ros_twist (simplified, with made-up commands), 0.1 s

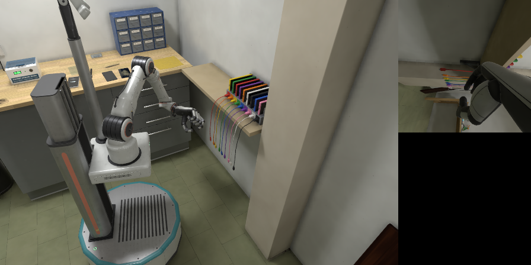R 473 254 706, 12 -87 -47, 96 -1 27, 10, tips 24 44 155, 25 89 157, 9 62 105, -14 57 94, -30 55 84. Base. Camera 271 -1059 1728, 13 78 -61, 98 -18 -1

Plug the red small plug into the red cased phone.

twist: {linear: {x: 0.132, y: 0.042, z: -0.147}, angular: {x: -0.55, y: 0.37, z: 0.49}}
gripper: {position: 0.010}
thumb: {thumb_x: 0.000, thumb_y: 0.000, thumb_z: 0.000}
index: {index_x: 0.000, index_y: 0.000, index_z: 0.000}
middle: {middle_x: 0.000, middle_y: 0.000, middle_z: 0.000}
ring: {ring_x: 0.000, ring_y: 0.000, ring_z: 0.000}
little: {little_x: 0.000, little_y: 0.000, little_z: 0.000}
cmd_vel: {linear: {x: 0.000, y: 0.000}, angular: {z: 0.00}}
